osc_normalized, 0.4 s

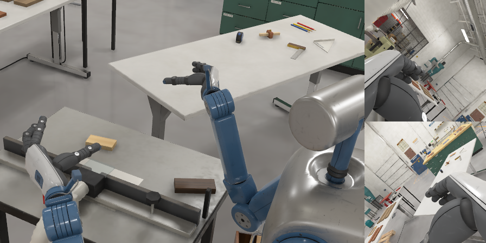R 625 -584 1267, 93 -31 -21, -31 -95 3, 136, tips 21 -16 175, 30 149 177, 6 149 178, -18 150 173, -40 147 146. L 744 -9 1299, 5 -100 4, -97 -6 -22, 136, tips 21 15 175, 30 -148 177, 6 -149 178, -18 -150 173, -40 -147 146. Camera 116 974 2075, 26 -81 -52, -93 -35 9

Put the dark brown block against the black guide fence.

[0.203, 0.170, -0.302, -0.228, 0.444, 0.406, -1.00, 0.000, 0.000, 0.000, 0.000, 0.000, 0.000, 0.000, 0.000, 0.000, 0.000, 0.000, 0.000, 0.000, 0.000, 0.000, -0.001, -0.002, 0.000, 0.000, 0.000, 0.000, -1.00, 0.000, 0.000, 0.000, 0.000, 0.000, 0.000, 0.000, 0.000, 0.000, 0.000, 0.000, 0.000, 0.000, 0.000, 0.000]
